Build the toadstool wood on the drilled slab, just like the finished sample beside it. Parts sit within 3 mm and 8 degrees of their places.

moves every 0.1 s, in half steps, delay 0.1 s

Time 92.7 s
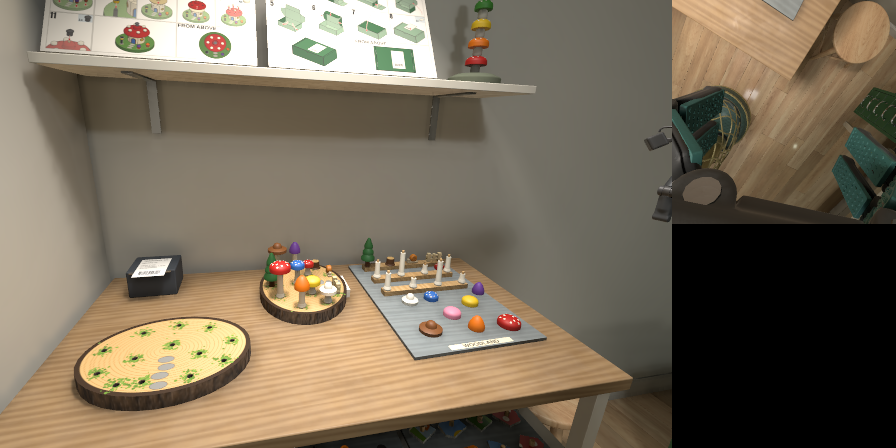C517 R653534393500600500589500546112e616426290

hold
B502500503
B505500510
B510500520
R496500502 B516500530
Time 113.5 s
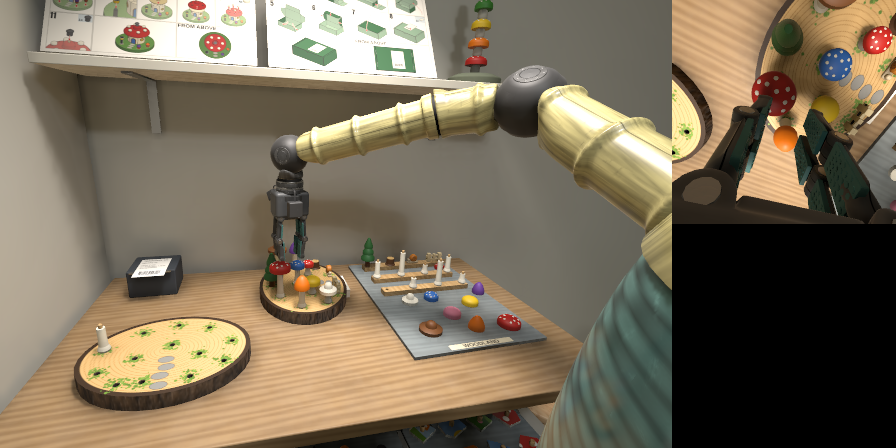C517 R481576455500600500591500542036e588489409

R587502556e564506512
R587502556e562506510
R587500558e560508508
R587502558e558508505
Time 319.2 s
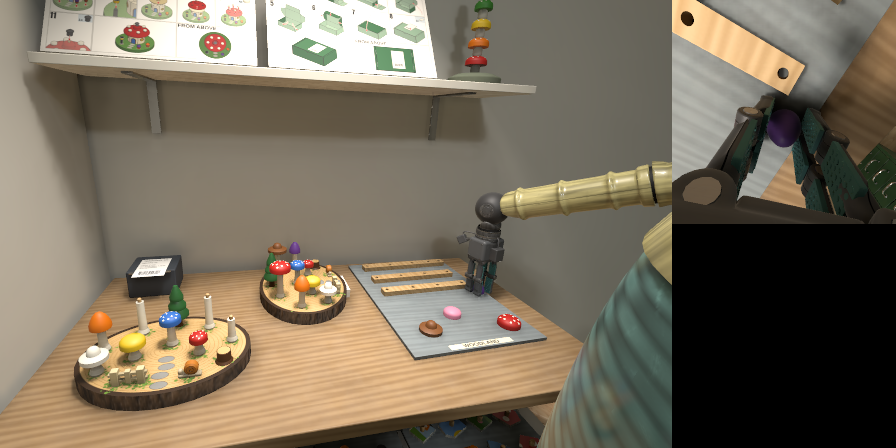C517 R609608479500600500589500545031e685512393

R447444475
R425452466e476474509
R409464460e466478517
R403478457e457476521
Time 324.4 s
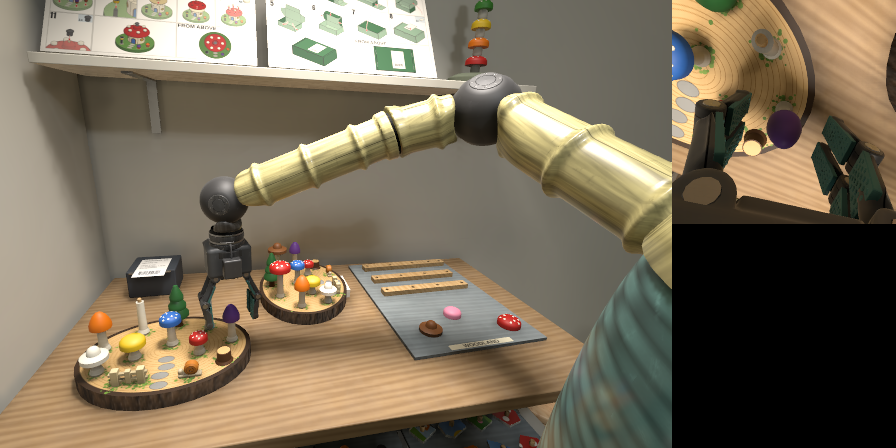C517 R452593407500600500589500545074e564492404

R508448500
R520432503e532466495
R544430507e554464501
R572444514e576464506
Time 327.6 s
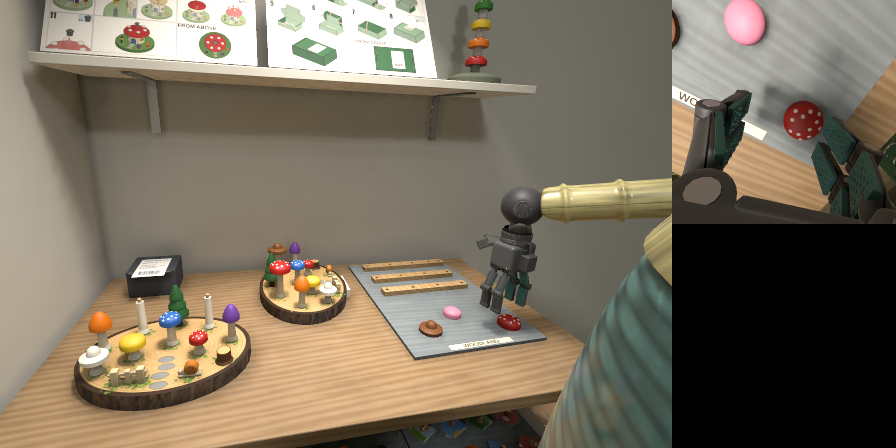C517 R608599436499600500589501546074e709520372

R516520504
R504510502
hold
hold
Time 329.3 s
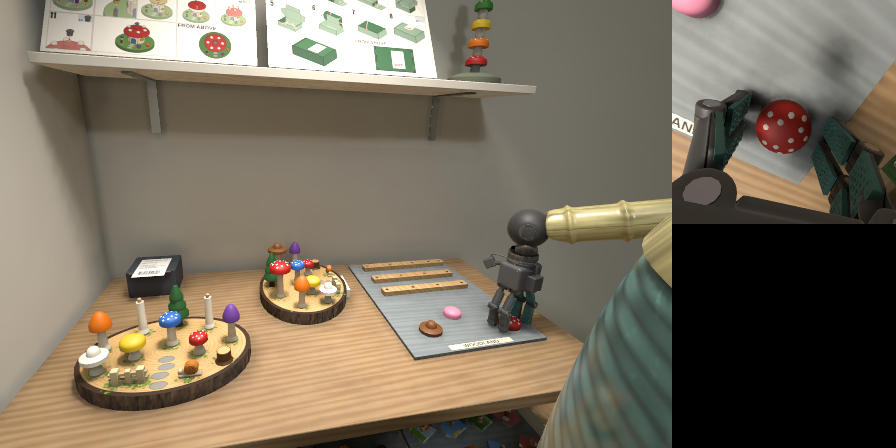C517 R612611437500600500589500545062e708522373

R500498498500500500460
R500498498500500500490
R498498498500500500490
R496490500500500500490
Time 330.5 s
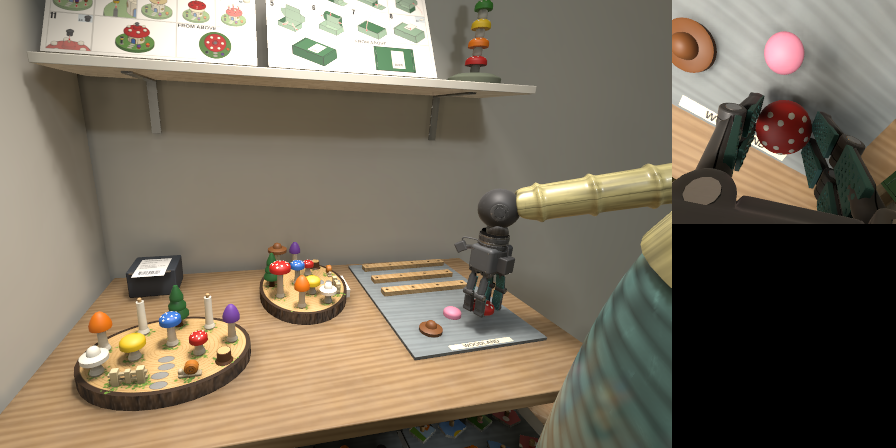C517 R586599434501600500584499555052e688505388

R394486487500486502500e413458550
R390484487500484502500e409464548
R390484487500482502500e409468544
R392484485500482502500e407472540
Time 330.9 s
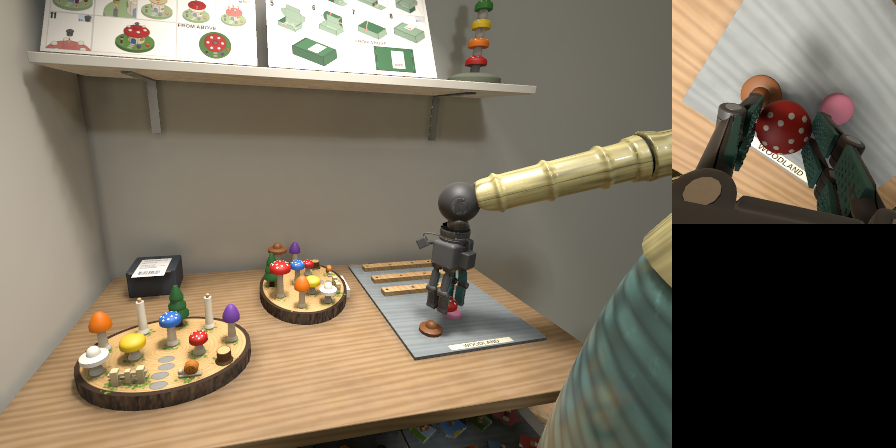C517 R563595431500600500577500564052e667496398

R394486487500482502500e407476536
R394486487500482500500e405480534
R392484487500480500500e403484530
R392486487500480502500e405488526
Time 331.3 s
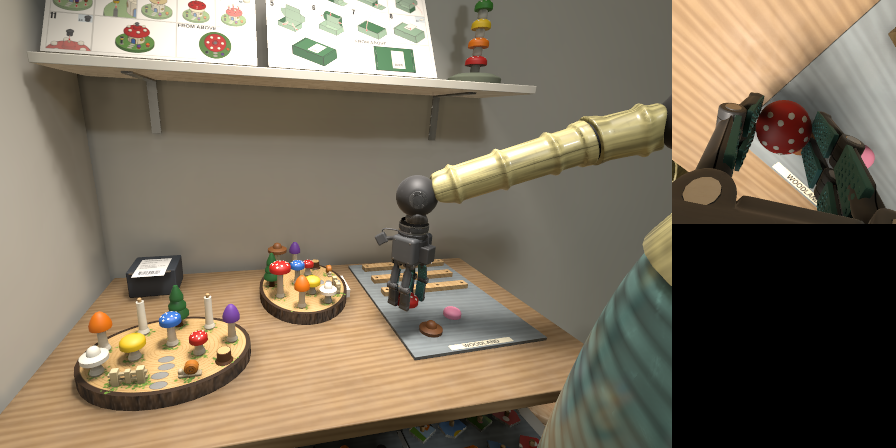C517 R539592428501600500567500574052e646491406

R394486485500480502500e405490522
R394484485500480502500e405494520
R392484487500480502500e404496516
R394486487502480502500e406496512
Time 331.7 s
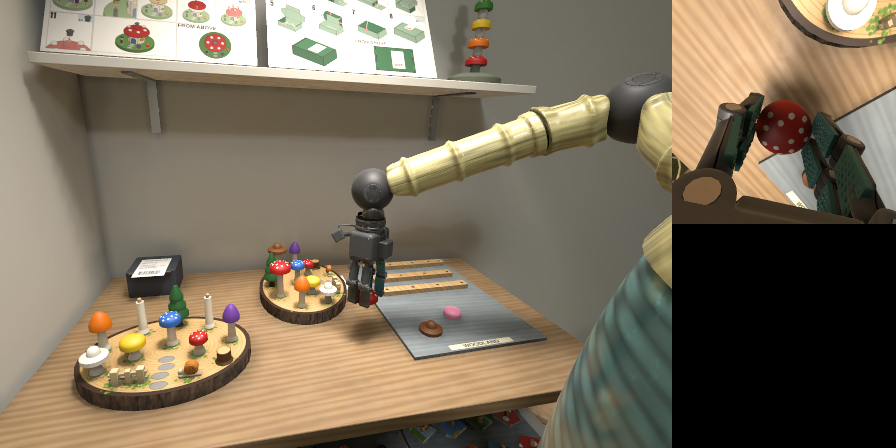C517 R516589425501600499555500584052e624489410

R394486487502480502500e406498508
R392484487500480502500e404504506
R392486487500480500500e404508504
R394486487500480500500e404508500
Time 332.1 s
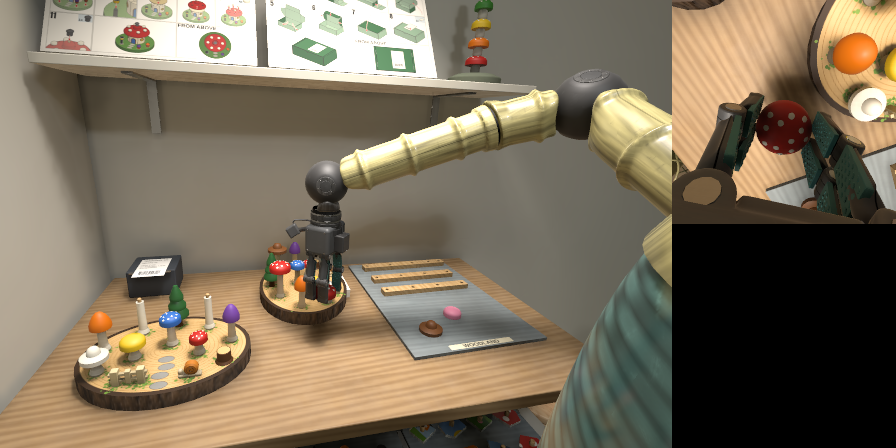C517 R492586422500600499541500591052e602490411

R394484485500480502500e406510496
R394484485502480502500e406512492
R394486487502482502500e404514488
R392486487500482502500e404514484
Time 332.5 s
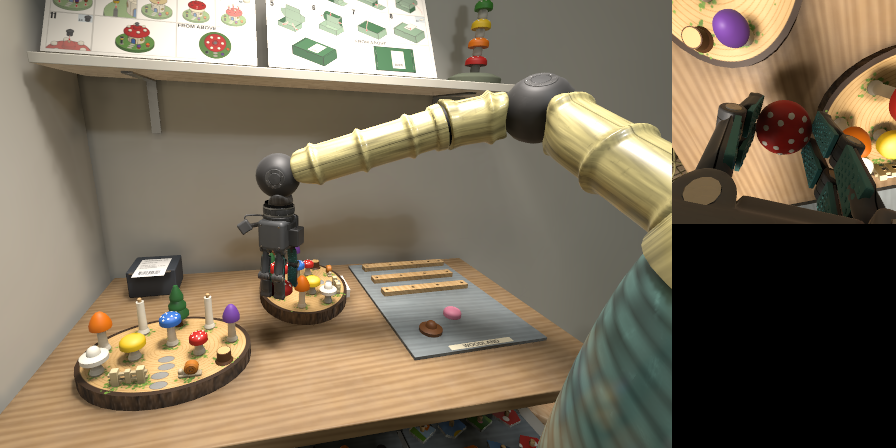C517 R469583419501600500527500596052e581492409

R394486487500482502500e404518482
R394484487502484500500e405522478
R394486487502484500500e403524471
R394486487502484502500e403522465
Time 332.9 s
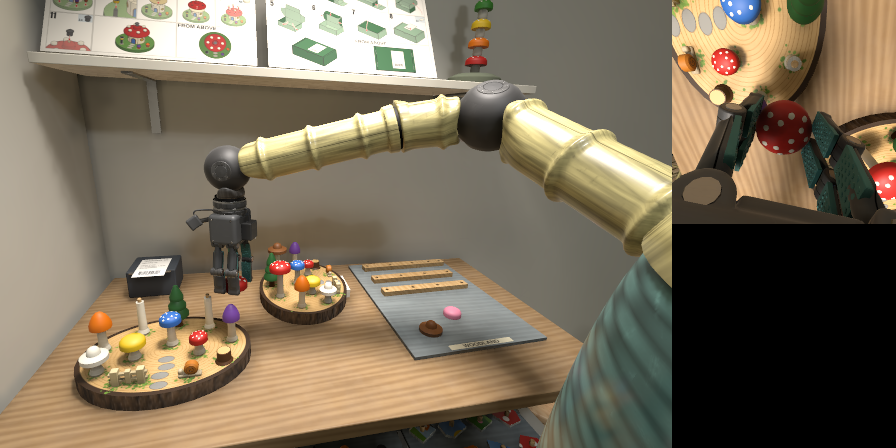C517 R445580417501600499514501599052e559497404

R394488487502486502500e403526461
R392486487502488502500e399530455
R392492487502488500500e397538447
R400502487502488500500
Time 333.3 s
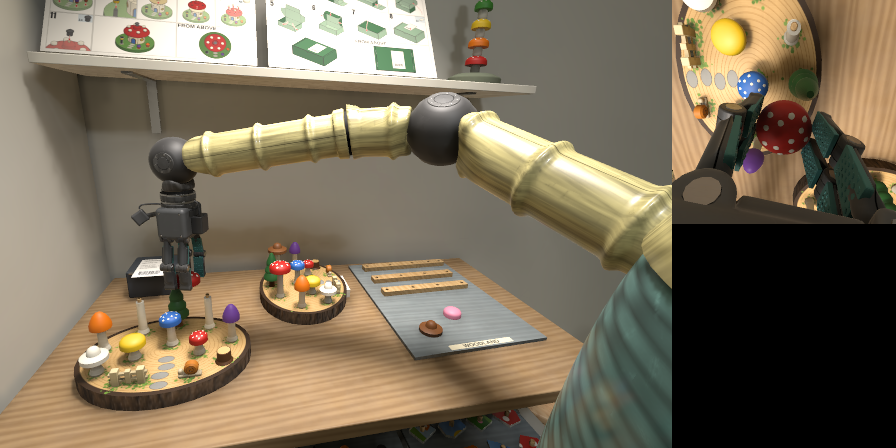C517 R422577414501600499503501600052e536505394

R410514490502490502500
R436524494502494502500
R466532499
R490524502502498502500
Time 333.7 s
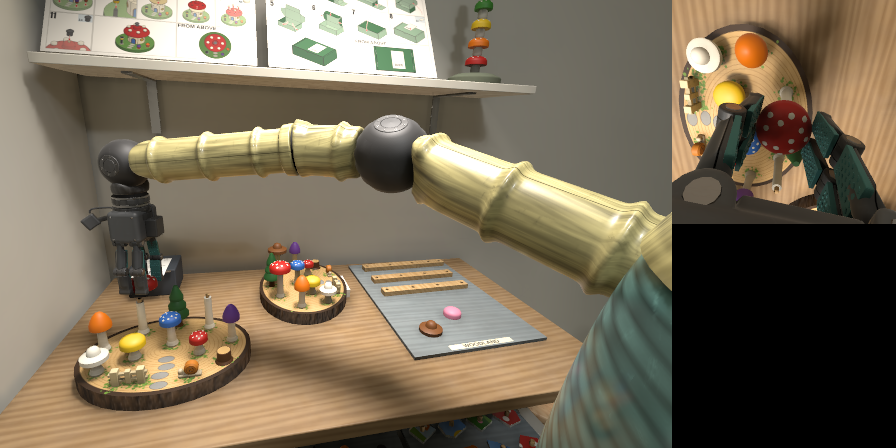C517 R404581411501600499497501600052e520513384

R500510502
hold
hold
hold
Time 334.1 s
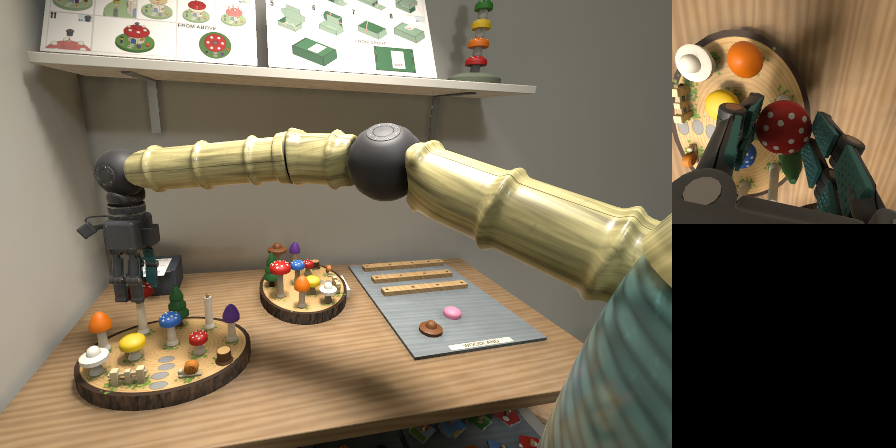C517 R404583411500600500496500600052e520514384

hold
R502500500
R502500500
R502500502
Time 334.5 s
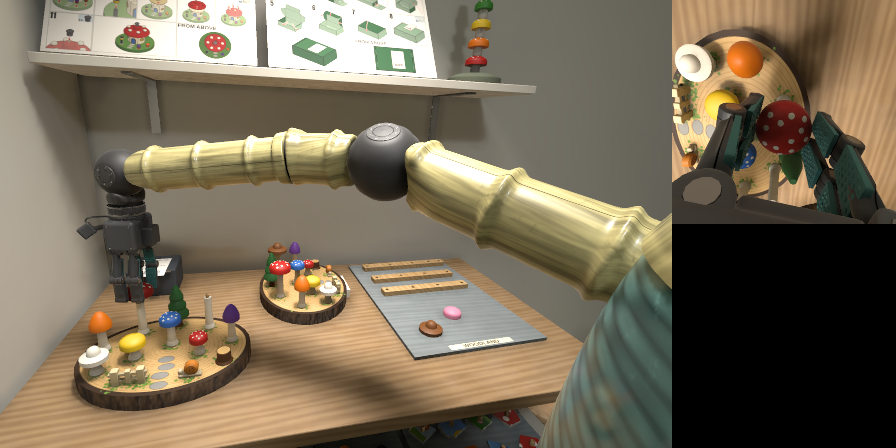C517 R404583412500600500496500600052e521514384

hold
hold
hold
R500502498
R500508498
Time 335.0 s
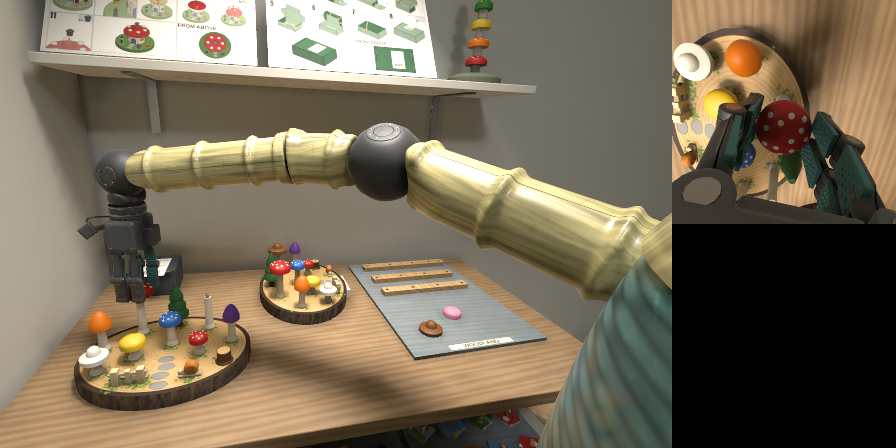C517 R404584412500600500496500600052e521514384

R500512498
R500514498
R500514500
R500514500
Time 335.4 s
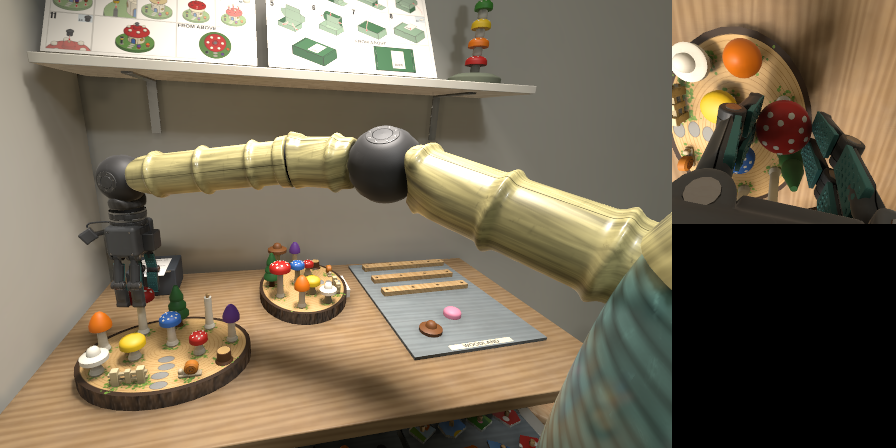C517 R404587412500600500496500600052e520515385

hold
hold
hold
R500506500500500500522
hold
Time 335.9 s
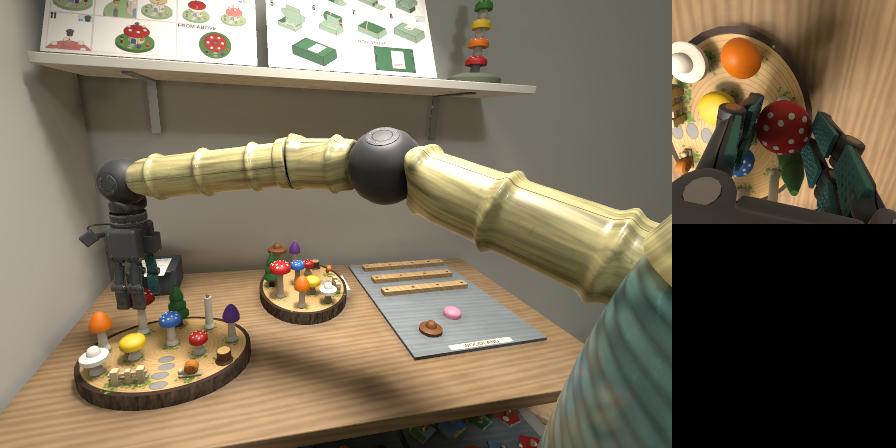C517 R404587412500600500496500600052e520515385

hold
hold
R502486498e504500504
R502468500
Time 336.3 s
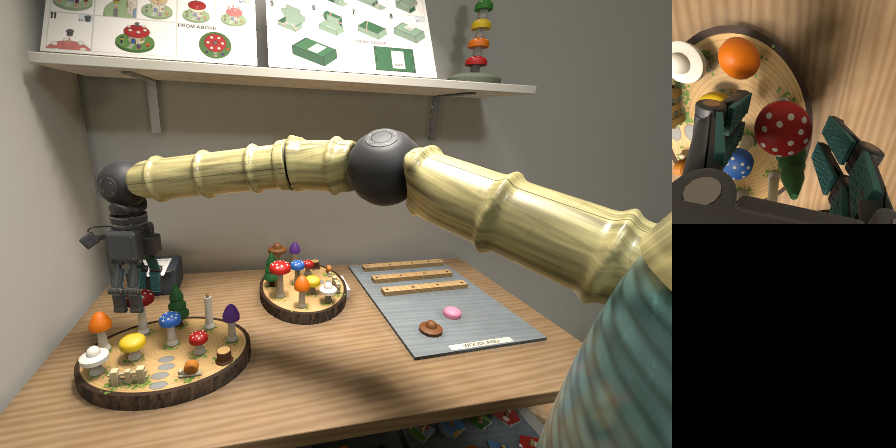C517 R404588412500600500496500600074e521516385

R518456502
R546450505
R574460508
R594480510e597456557
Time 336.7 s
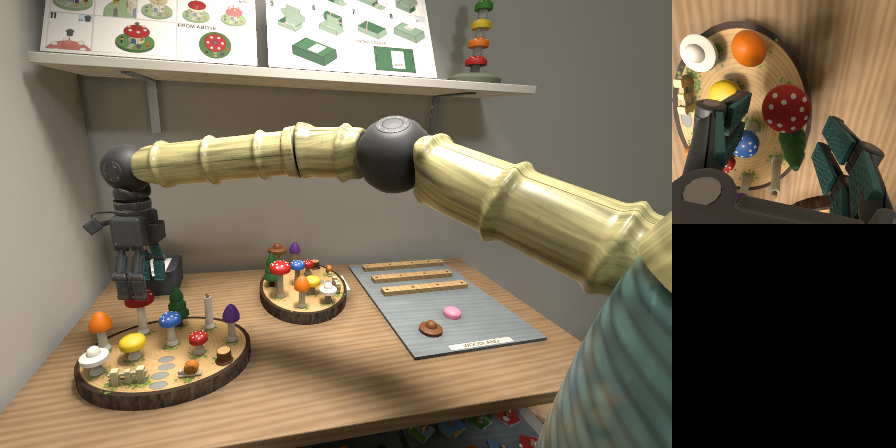C517 R411578412500600500496499600074e531506391

R606498511e606466561
R608508513e605470553
R606512511e601474545
R606516509e599482541
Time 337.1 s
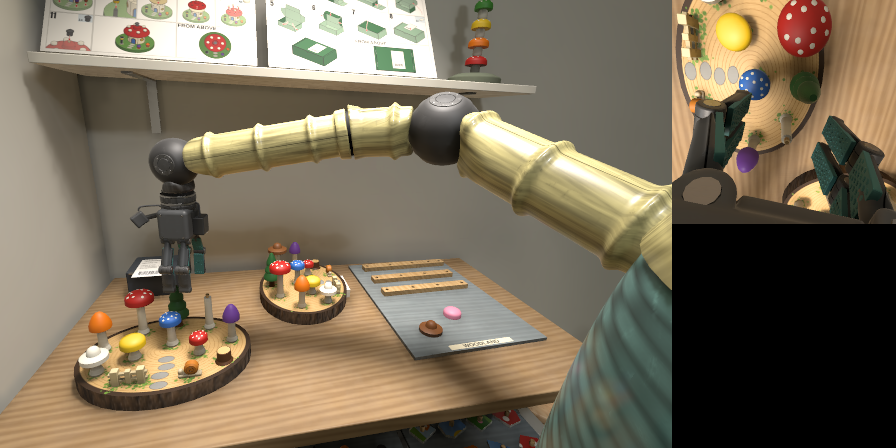C517 R433578415499600501496499600074e554499402

R608516511e599486537
R608516513e597486531
R606516511e597490527
R606516511e597492523
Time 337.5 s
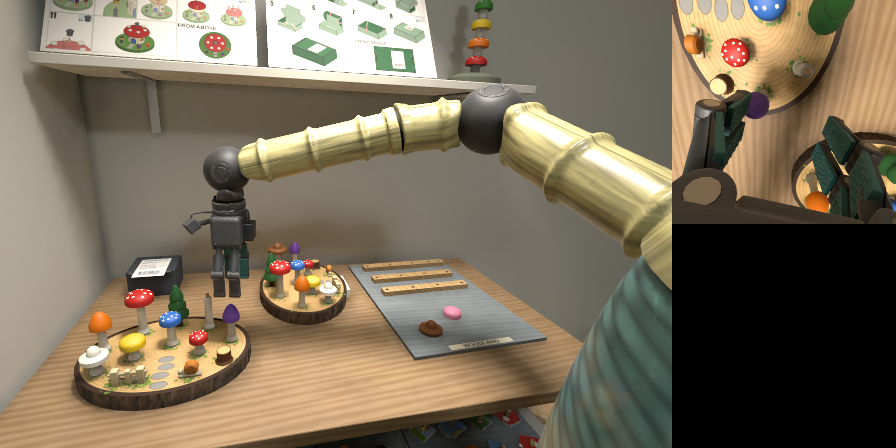C517 R456582417499600500496500600074e576495409

R606518511e598494519
R606516511e598496515
R608516511e598498511
R608516511e598498507
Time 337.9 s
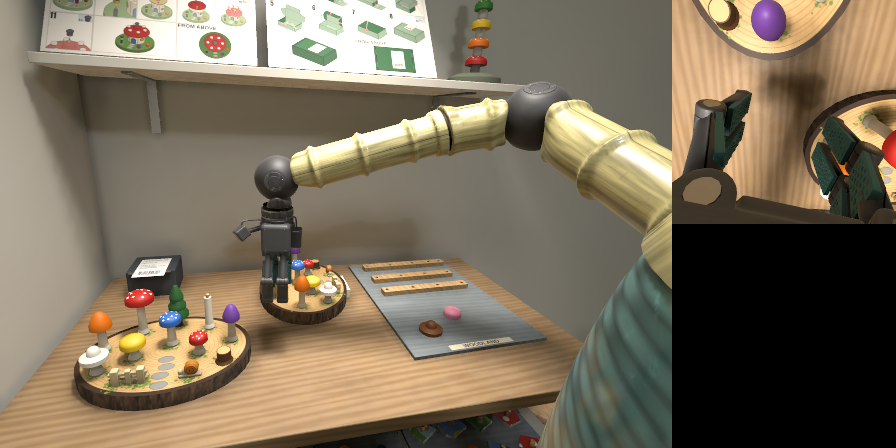C517 R479585419499600500496500600074e598494413

R606516511e596502504
R604516511e596506500
R604518511e596508496
R606516511e598508493
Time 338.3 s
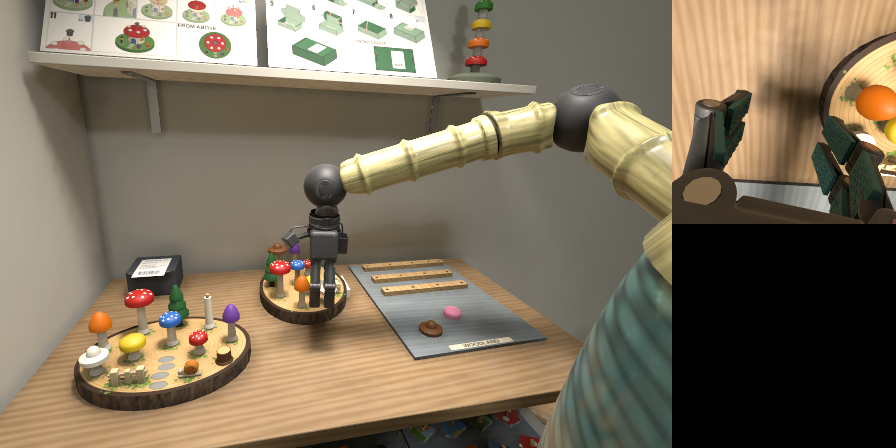C517 R503589422499600500496500600074e620495413

R606514511e598510489
R604514511e598512485
R604516511e599514481
R604516511e595520478
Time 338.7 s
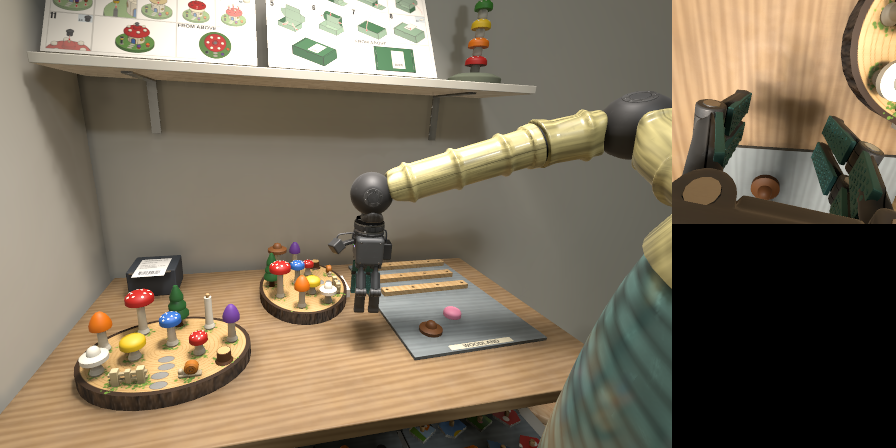C517 R526593424499600500496500600074e642498409

R604518511e597522474
R602518511e595524470
R598520511e589524468
R586522506e577526470
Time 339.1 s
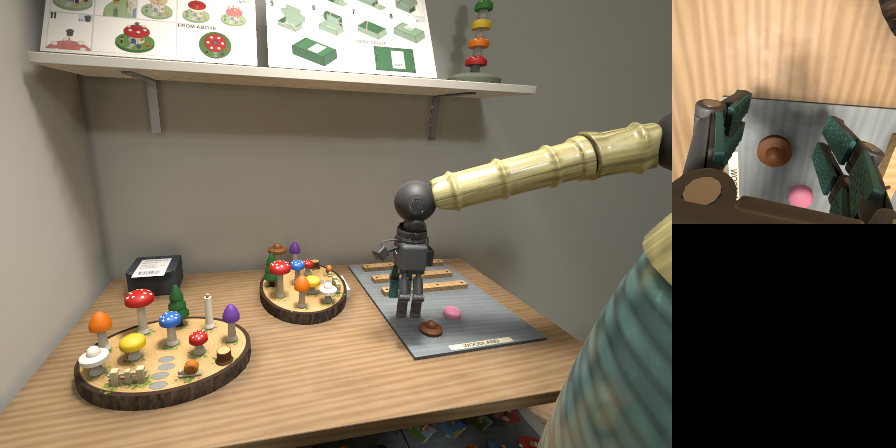C517 R549597427499600500496500600074e664503403

R566524506e555524477
R540526503
R518520502
R504510500
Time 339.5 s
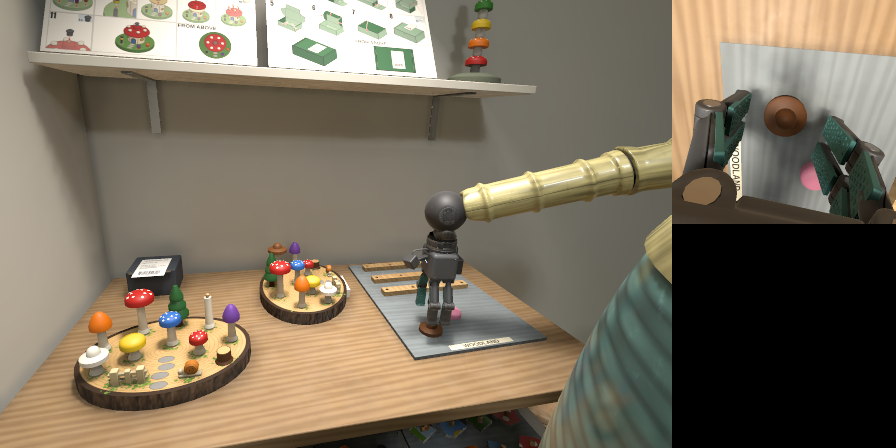C517 R561602428499600500496500600074e672507400

hold
hold
hold
hold
R496498498
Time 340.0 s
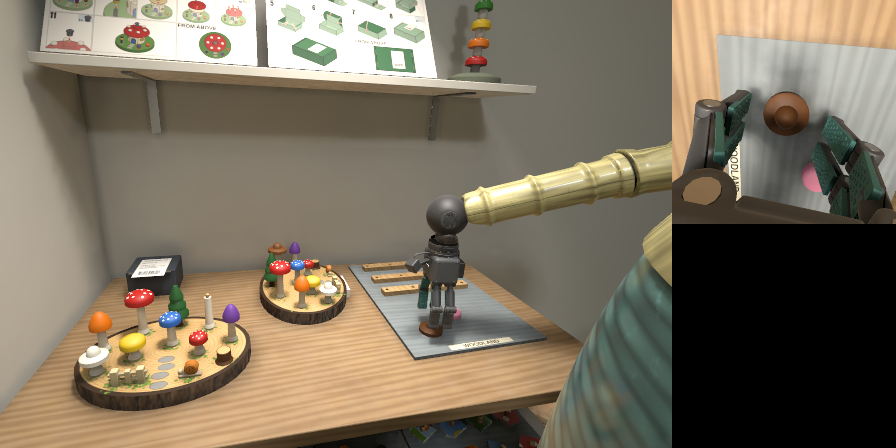C517 R562603428500600500496500600074e672507400

hold
hold
hold
R498512502
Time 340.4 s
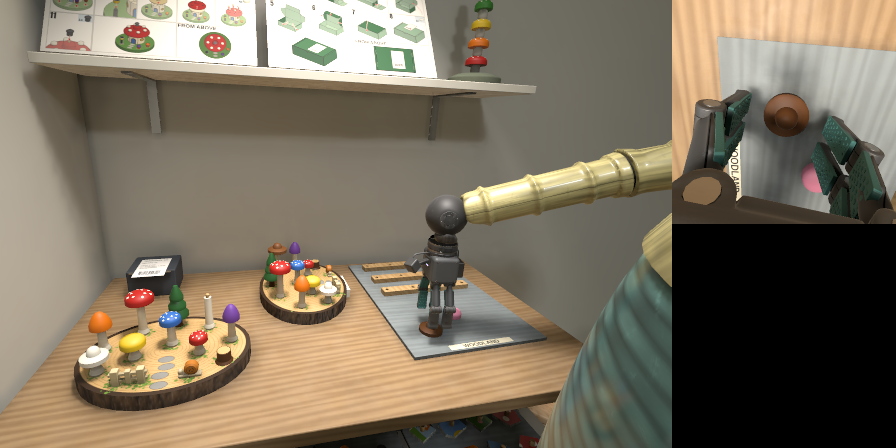C517 R561603428500600500496500600074e672507400

R498524504
R498530504
R498530500
R500524498e496514506
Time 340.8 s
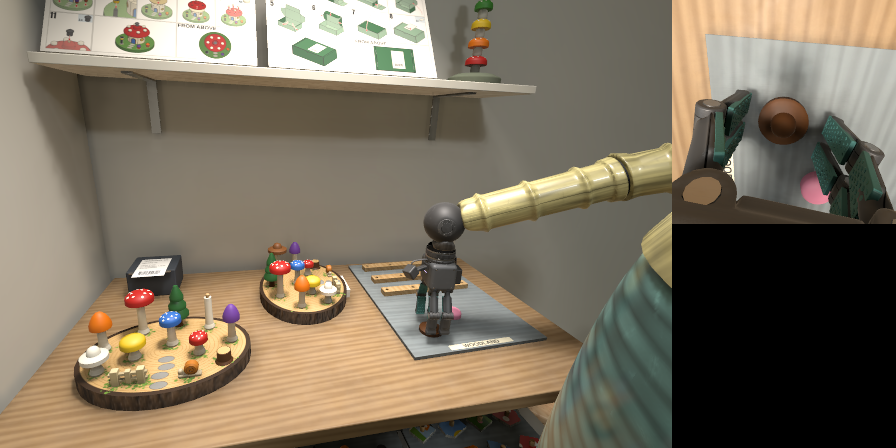C517 R561609429500600500496500600074e670509401

R500516498
R500508500
hold
hold
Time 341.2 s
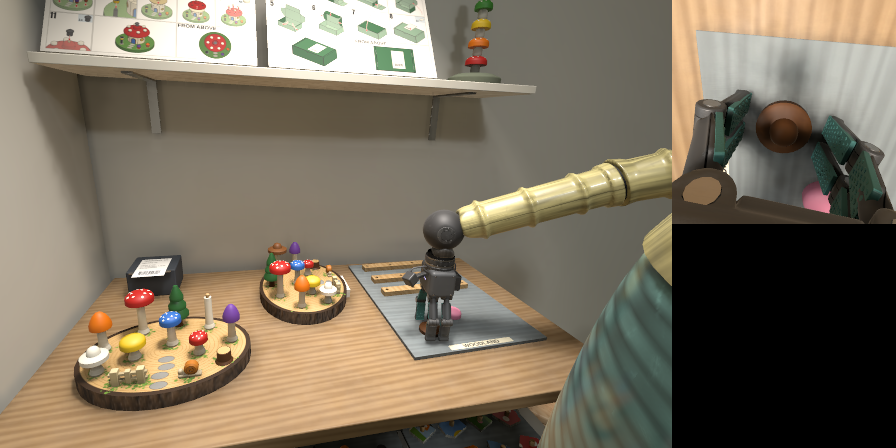C517 R561611429500600500496500600074e670510402

hold
R500500498500500500460
R500500500500500500460
R498498500500500500460
R498498498500500500460
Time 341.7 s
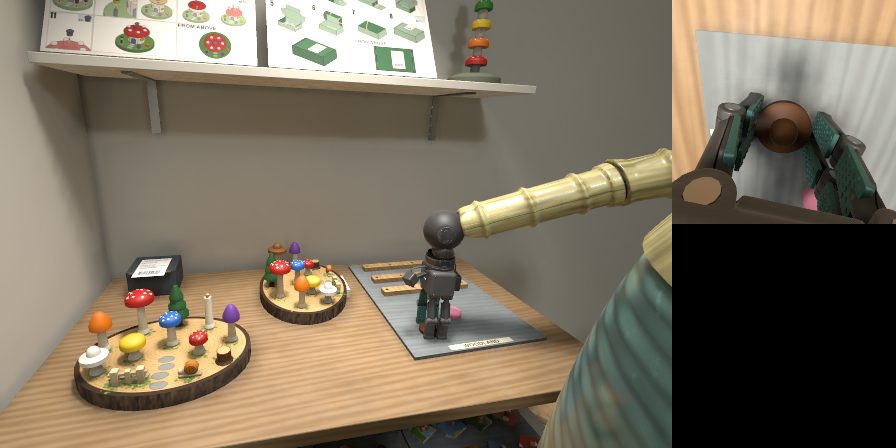C517 R561611429500600500496500600052e670510402

R500500498502500500490
R500500500502500500490
R498490500500500500490
R492474500
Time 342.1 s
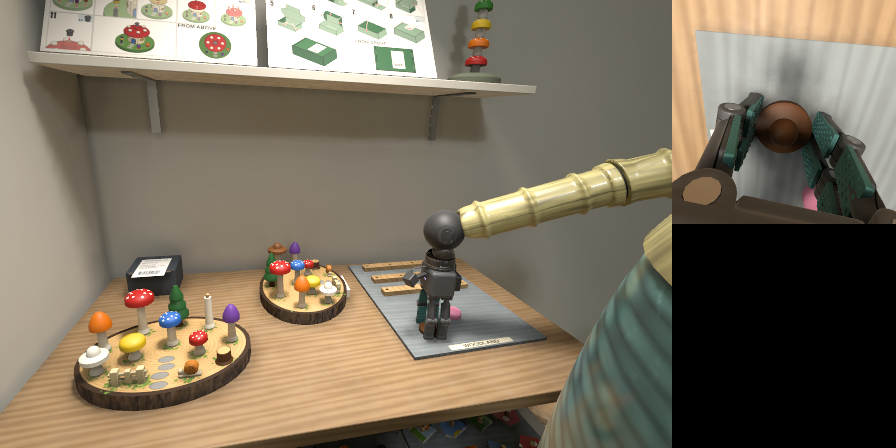C517 R561610429500600500496500600052e670510402

R474458497
R446450495e456474515
R420454494500500498500e435470524
R404462492e415470530
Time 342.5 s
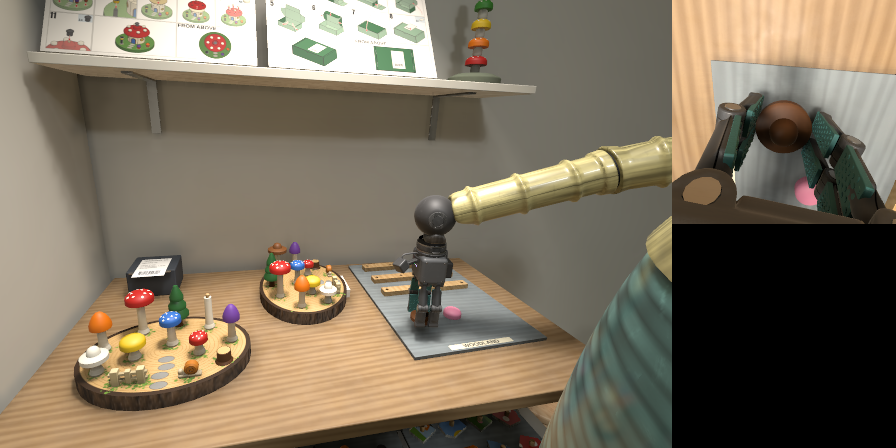C517 R551601428500600500496500600052e662504404

R396468491e407472530
R394472489e405476528
R392474491e403478524
R392476491e403482520
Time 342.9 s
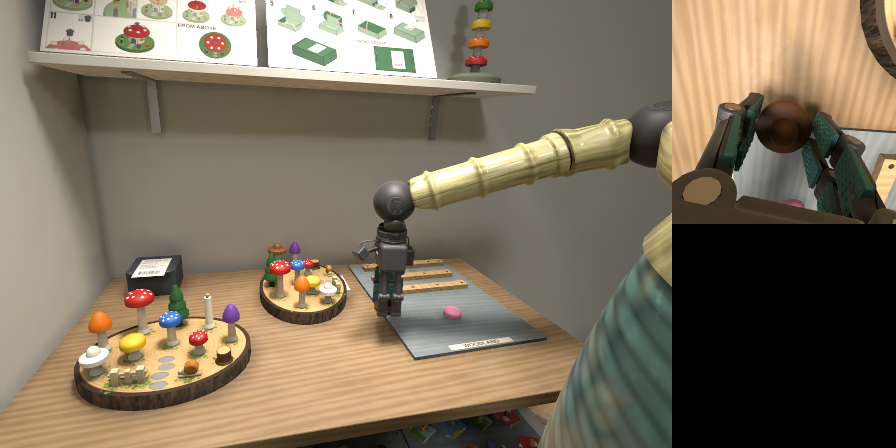C517 R531595426501600500496500600052e645500409

R394476491e404484516
R394476491e404486512
R394476491e402488507
R394476491e404490504
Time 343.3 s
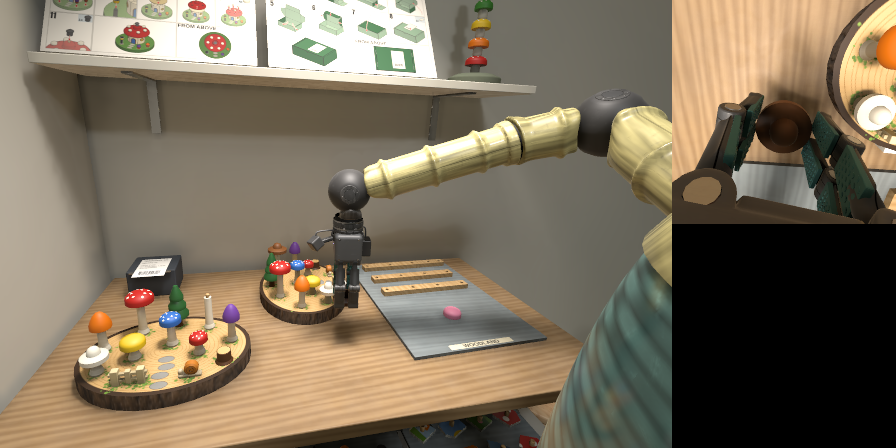C517 R504589424501600500496500600052e618495413

R394476491e404494502
R392476491e402496497
R392476491e404498494
R394476491e404500490
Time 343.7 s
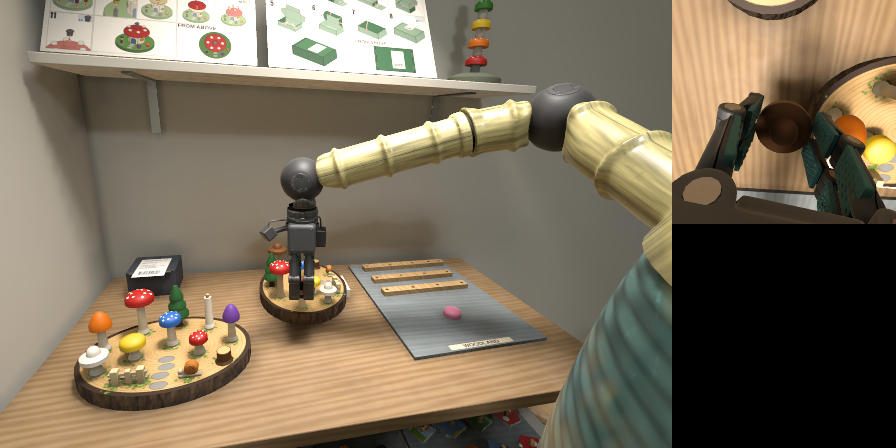C517 R480584422501600500496500600052e595495413

R396476491e404500486
R394478491e404502482
R394480491e402508479
R394482491e403512475
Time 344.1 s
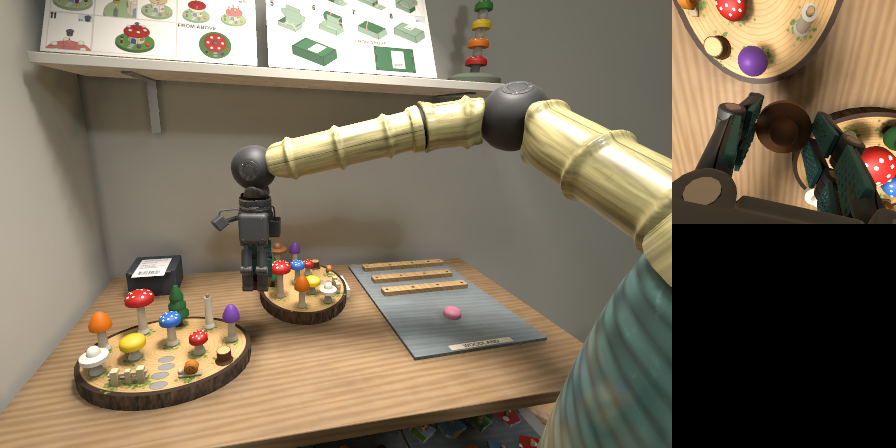C517 R457579420501600500496500600052e573496409

R398492491e407518474
R408504494e413524474
R432518496
R464528497
